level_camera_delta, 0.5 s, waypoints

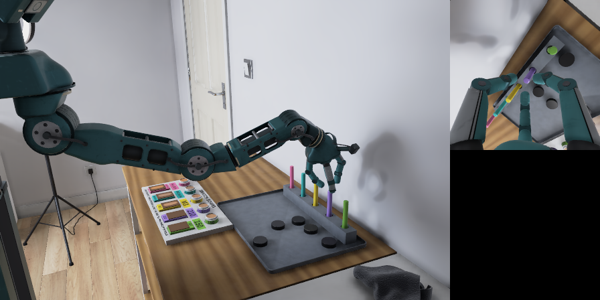R 280 471 1026, 26 96 14, -85 30 -43, 34, tips 0 -25 152, 22 12 152, -22 13 152. Base. Camera 618, -2 32 95, 100 6 0

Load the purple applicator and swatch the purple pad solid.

R500581500499500500501t500500500i500500500m499500500 B500500500
